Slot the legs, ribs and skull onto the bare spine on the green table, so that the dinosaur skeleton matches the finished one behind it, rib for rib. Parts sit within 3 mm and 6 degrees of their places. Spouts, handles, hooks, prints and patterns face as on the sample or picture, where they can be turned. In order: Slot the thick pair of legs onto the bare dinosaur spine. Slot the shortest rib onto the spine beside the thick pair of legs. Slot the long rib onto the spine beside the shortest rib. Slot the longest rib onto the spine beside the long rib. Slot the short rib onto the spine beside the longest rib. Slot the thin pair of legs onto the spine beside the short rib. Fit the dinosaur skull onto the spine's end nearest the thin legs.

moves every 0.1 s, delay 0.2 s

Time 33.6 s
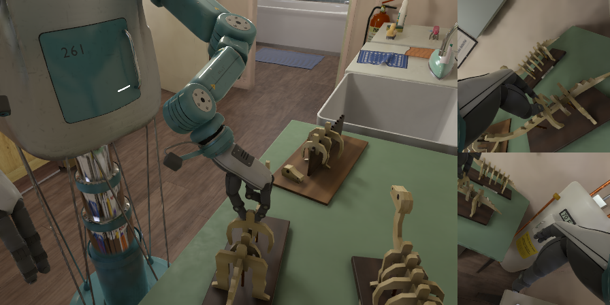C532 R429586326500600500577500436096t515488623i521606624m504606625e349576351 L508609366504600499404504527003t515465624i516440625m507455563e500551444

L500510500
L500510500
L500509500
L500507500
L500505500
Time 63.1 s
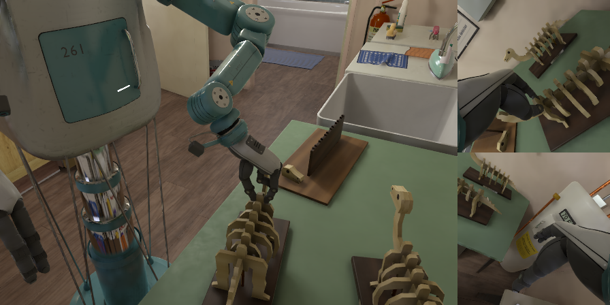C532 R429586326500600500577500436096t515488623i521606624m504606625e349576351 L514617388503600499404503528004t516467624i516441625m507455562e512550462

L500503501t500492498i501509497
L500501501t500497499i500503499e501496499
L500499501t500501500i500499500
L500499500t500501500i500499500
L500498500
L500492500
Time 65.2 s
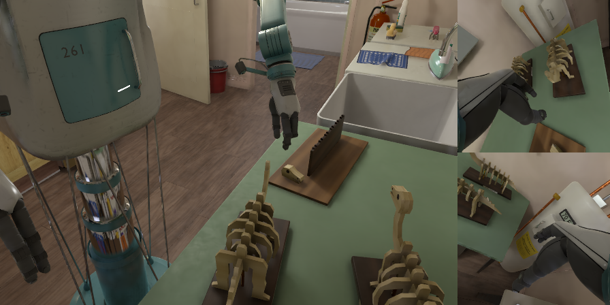C532 R429586326500600500577500436096t515488623i521606624m504606625e349576351 L529602424501600499477501597022t515479624i515428625m507456574e520526514

L510511524500524500500e495513511
L510514525500526501500e496520506
L511521528501529501500
L511528528501531500500
L510537526500532500500
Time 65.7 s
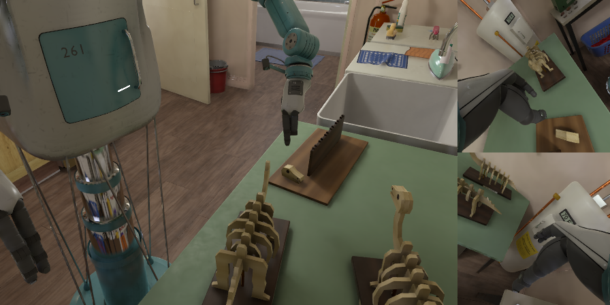C532 R429586326500600500577500436096t515488623i521606624m504606625e349576351 L535608437500600500520500598022t515479624i515428625m507456574e518529520

L509542521500529500500
L506540513500522500500
L503533506500514500500
L501524502501507499500
L500514501
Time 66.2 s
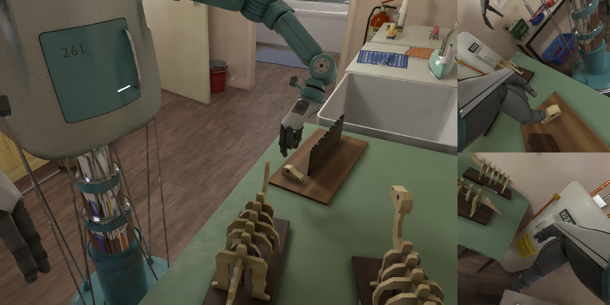C532 R429586326500600500577500436096t515488623i521606624m504606625e349576351 L540627449499600500565501576022t515479624i515428625m507456574e519542510

hold
L501502500
hold
L500500500
L500502500
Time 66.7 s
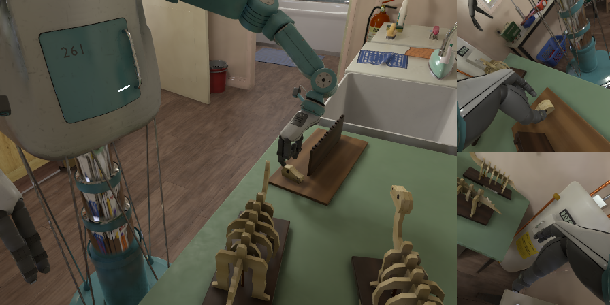C532 R429586326500600500577500436096t515488623i521606624m504606625e349576351 L540634450500600501570500572022t515479624i515428625m507456574e518546505

L501508500
L500514499499500500500
L500518499e498510489
L500519500t500497501i500504500e498510488
L500515500t500496501i500505500
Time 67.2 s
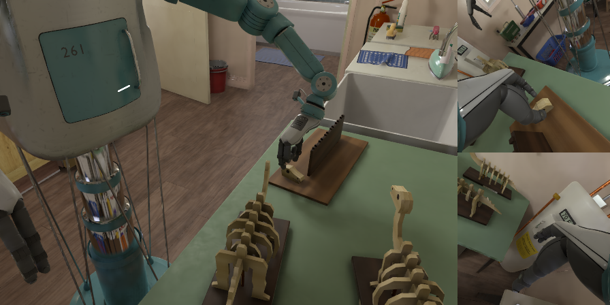C532 R429586326500600500577500436096t515488623i521606624m504606625e349576351 L540636449500600501570500572022t515479624i515428625m507456574e518549503

L500510500t500496500i500505500
Lt500495500i500505500
Lt500495500i500505500
Li500505500
Lt500495500i500505500
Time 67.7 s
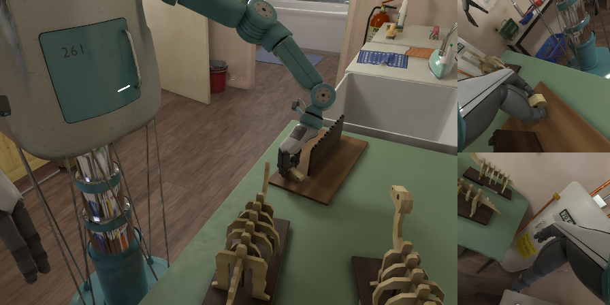C532 R429586326500600500577500436096t515488623i521606624m504606625e349576351 L540643449500600500570500572015t515475624i516433625m507456574e517552499

Lt500495500i500505500
Lt500499499i500502499
Lt500494498i501506498m500500499
Lt501489496i502511496m500500497
Lt501486496i502513496
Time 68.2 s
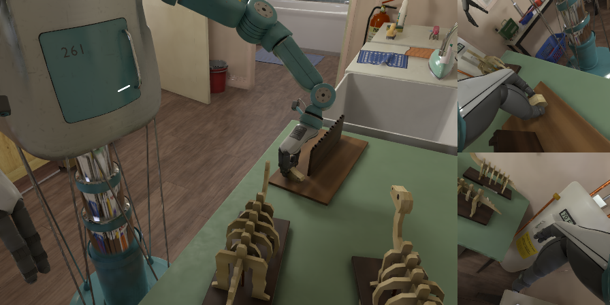C532 R429586326500600500577500436096t515488623i521606624m504606625e349576351 L540643449500600500570500572009t515470625i515438626m507456574e517552499

Lm500500497
L500497500t501488497m500500497
L500491500m500500497
L500483499500497500500m500500497
L499474497499491500500
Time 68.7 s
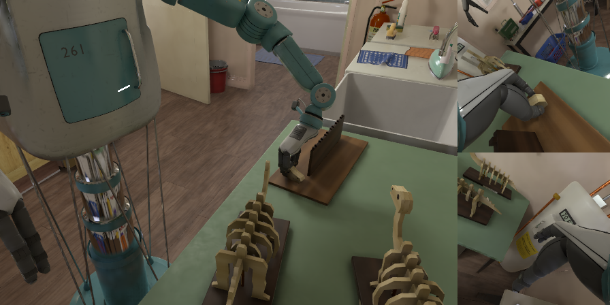C532 R429586326500600500577500436096t515488623i521606624m504606625e349576351 L540643449500600500570500572007t515470624i515439625m507456570e517552500

L496467493498484500500m500500497
L493465488498477499500
L492466484497472499500e499473531
L491470481496469500500m500500497
L490476482497471500500
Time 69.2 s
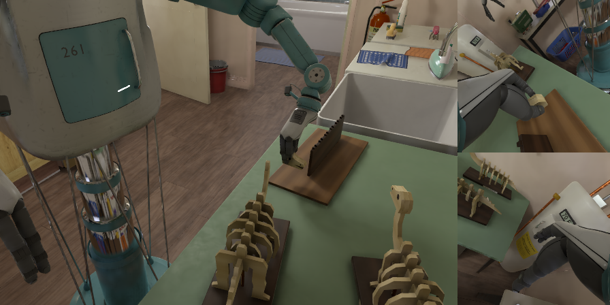C532 R429586326500600500577500436096t515488623i521606624m504606625e349576351 L539629446501600499553501585007t515470624i515439625m507456566e518542512

L491482485497477500500
L494487488497482500500e502482502
L495489490498484500500e503483498
L495490490498484500500e502486499
L493491491498485501500e500496501
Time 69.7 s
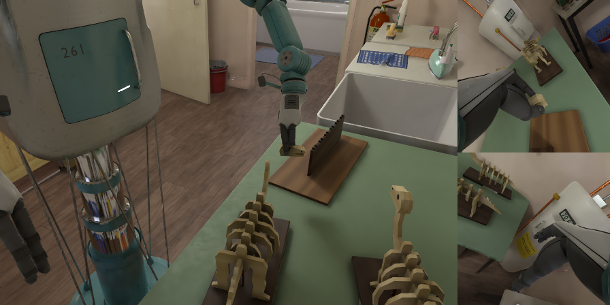C532 R429586326500600500577500436096t515488623i521606624m504606625e349576351 L535618438504600495512505599007t515470624i515439625m507456563e517531520

L494491491498486501500e497507505
L496492491499486500500e495514508
L496491490499484499500
L494488486498478499500
L492484482497472499500
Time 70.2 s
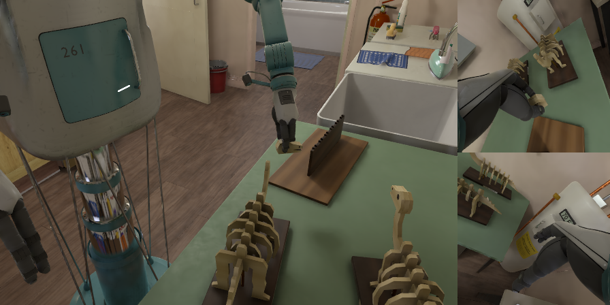C532 R429586326500600500577500436096t515488623i521606624m504606625e349576351 L532612433505600493483508598007t515470624i515439625m507456563e517531522

L490482478496469499500
L490481477496469499500
L489481476496469499500
L488481475497468499500
L486481473497468499500e506516443
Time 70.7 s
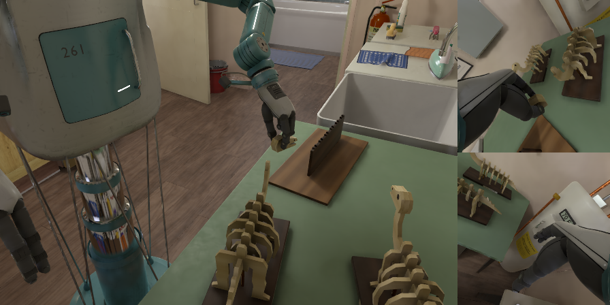C532 R429586326500600500577500436096t515488623i521606624m504606625e349576351 L527604423511599492439513579007t515470624i515439625m507456563e517539516

L485482470498470499500e503512436
L485489471498476499500e499507439
L486497474499483500500
L492504485500490500500
L497508494
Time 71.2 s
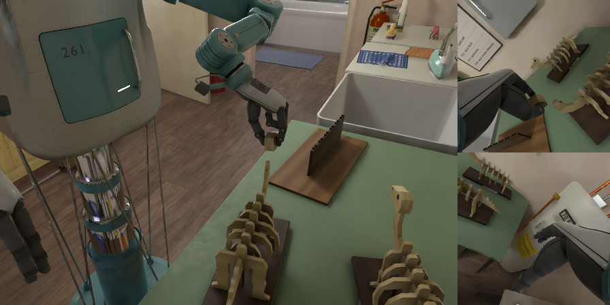C532 R429586326500600500577500436096t515488623i521606624m504606625e349576351 L521595410515599493410517539007t515470624i515439625m507456563e519547488

L500507500
L500503500
hold
hold
L499504500500501497500t502478493i504521492
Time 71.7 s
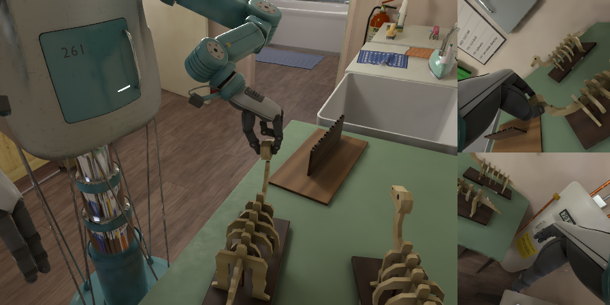C532 R429586326500600500577500436096t515488623i521606624m504606625e349576351 L518597404516599495405517528007t515470624i515439625m507456563e518549480

L498508499500501496500t503467486i506532484
L499509499500501497500t504464483i507534481
L500507500t504464483i506536481m500499500
L502504500t505464483
L503502500
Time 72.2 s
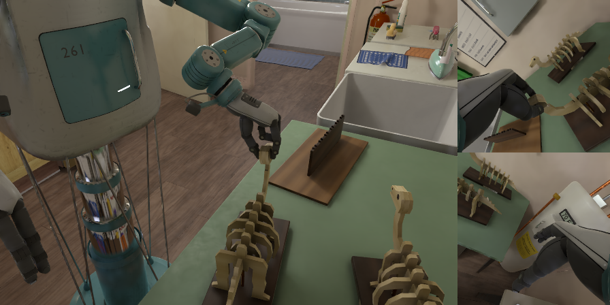C532 R429586326500600500577500436096t515488623i521606624m504606625e349576351 L518600404520598494407521529006t515468624i516440625m507456563e517551480

L503502500
L504503499501500501500
L504503499502500505500
L504503499503500509500
L504505499503500510500
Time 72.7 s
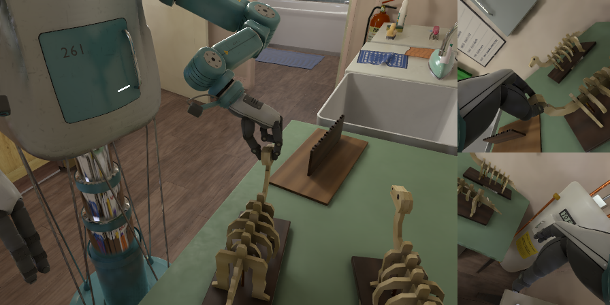C532 R429586326500600500577500436096t515488623i521606624m504606625e349576351 L519601403519598495406520529006t515468624i516440625m507455563e517551480

L504506500503500509500
L502507500502500507500
L500508500502500504500
L499509501501500502500
L498510502
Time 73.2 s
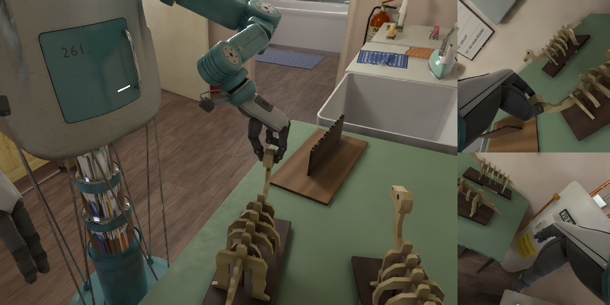C532 R429586326500600500577500436096t515488623i521606624m504606625e349576351 L520602403505600499405506529006t515468624i516440625m507455563e517550481

L498511502501500501500
L498511501e499501498
L497511501
L497511502
L498511502
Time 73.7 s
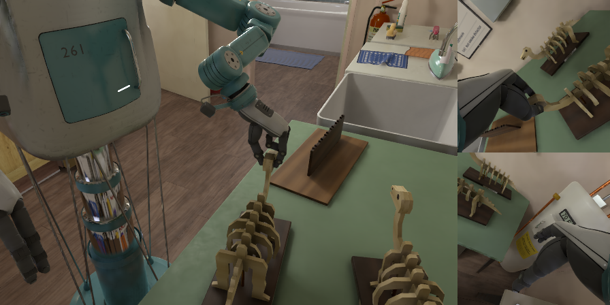C532 R429586326500600500577500436096t515488623i521606624m504606625e349576351 L520605403504600499404504529006t515468624i515439626m507455563e517551480

L498511502502501502500
hold
hold
L499506501501500500500
L500502500500500500500t504473489i506528487
L500500500500501500500t501490497i502510497
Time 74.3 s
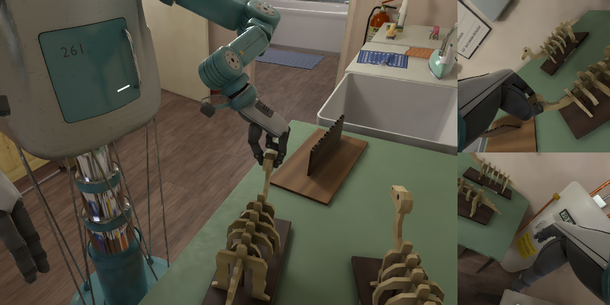C532 R429586326500600500577500436096t515488623i521606624m504606625e349576351 L520605403504600500405504530005t515467624i515439626m507455563e517550480

Lt500501500i500499500
L500500500i500499500
Lt500501500i500499500
L500500500t500502500i500499500
L500499500t500503500i500498500
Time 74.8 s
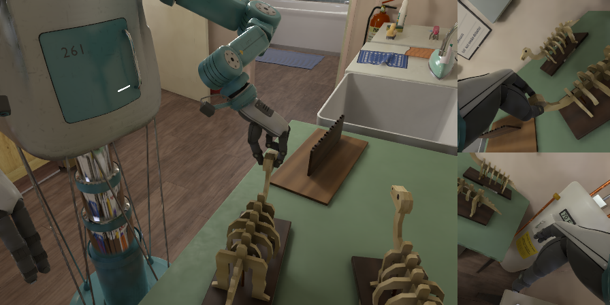C532 R429586326500600500577500436096t515488623i521606624m504606625e349576351 L520605403504600500405504530008t514469624i515437626m507455563e517550480

L500494500t501509500i500491499m500500502
L500487500t501512500i500487499m500503505
L500479500t501513500i500487499m499502508
L498473500i500492500m499501507
L492469502m499499506e505486497
L485467505e504485495
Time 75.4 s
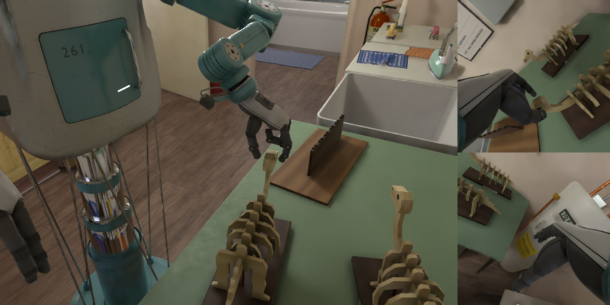C532 R429586326500600500577500436096t515488623i521606624m504606625e349576351 L520599403504600500405504530026t515481624i515424625m507457568e518548481

L480474507
L479484506
L483492505
L489495503
L495498502
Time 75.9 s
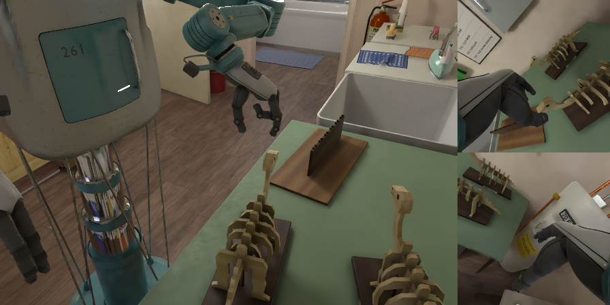C532 R429586326500600500577500436096t515488623i521606624m504606625e349576351 L513586405504600499405504530032t515486624i515421625m506456574e519543479

hold
L500500500
hold
hold
hold
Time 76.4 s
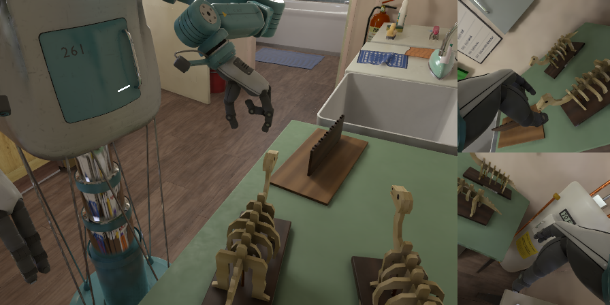C532 R429586326500600500577500436096t515488623i521606624m504606625e349576351 L509584406504600500405504530033t515486624i515421625m506456574e519543478

hold
hold
hold
hold
hold
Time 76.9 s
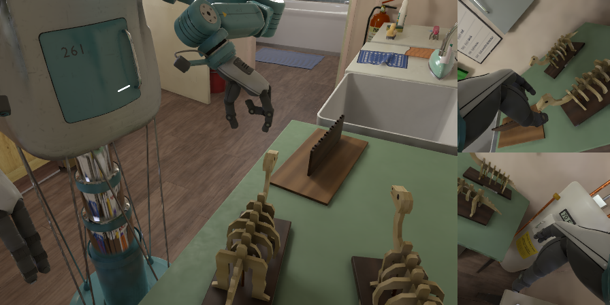C532 R429586326500600500577500436096t515488623i521606624m504606625e349576351 L509584406504600500405504530033t515486624i515421625m506456574e519543478

done
